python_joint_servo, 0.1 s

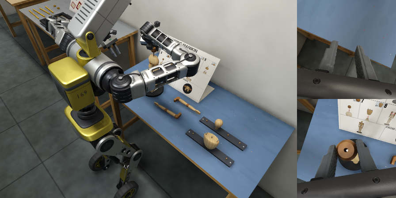R joints 93 20 -82 110 -112 80 59, 451 40 317, 47 30 -83, 53 -85 0, 34. L joints 46 87 -64 102 -60 58 -76, 383 352 155, 16 -56 -82, -97 -26 -1, 31. Torso joints 416. Base. Camera -257 -738 979, 45 53 -72, 75 -66 -1
right.servo_j([1.632, 0.356, -1.425, 1.921, -1.957, 1.391, 1.029])
right.gripper.move(0.034)
left.servo_j([0.808, 1.520, -1.124, 1.772, -1.049, 1.020, -1.318])
left.gripper.move(0.031)
torso.move(0.416)
base.move(0.000, 0.000, 0.000)

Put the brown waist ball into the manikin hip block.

right.servo_j([1.622, 0.357, -1.433, 1.925, -1.969, 1.384, 1.033])
right.gripper.move(0.025)
